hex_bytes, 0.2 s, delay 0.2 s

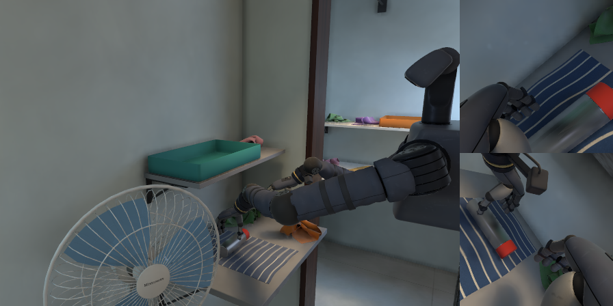R 195 501 1317, -16 98 11, -98 -18 12, 79, tips 15 0 124, 21 92 126, 4 95 125, -12 93 122, -28 93 108. L 1 582 1222, -2 100 2, 80 3 -60, 68, tips 16 -6 125, 21 -89 126, 4 -89 125, -13 -89 121, -27 -91 108. Base. Camera 1419, 0 21 98, 100 0 0

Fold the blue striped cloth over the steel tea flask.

85493790D82780786A54D8008298008007E08008007DB8008007DB8008027DF80274E7FB7E38497F28985E1800800800800800800800814800801824800801825803800800800
